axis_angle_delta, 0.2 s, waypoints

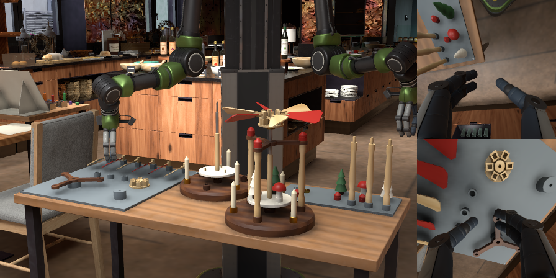R 278 -509 99, 7 0 -100, 100 5 7, 29, tips 0 -24 146, 12 22 147, -12 22 146. L 424 442 198, 10 -2 -99, -70 71 -8, 32, tips 0 25 145, 12 -24 146, -12 -24 146. Base. Camera 2119 -199 539, -98 1 -21, 1 100 -1

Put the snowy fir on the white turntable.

right position: 0.0 0.0 0.0; rotation: 0.50 0.51 0.70 0.4; thumb: 0.0 0.0 0.0; index: 0.0 0.0 0.0; middle: 0.0 0.0 0.0
left position: 6.7 -6.9 -7.1; rotation: 0.62 -0.71 -0.33 2.7; gripper: 3.2; thumb: 0.0 0.0 0.0; index: 0.0 0.0 0.0; middle: 0.0 0.0 0.0
base: 0.0 0.0 0.1
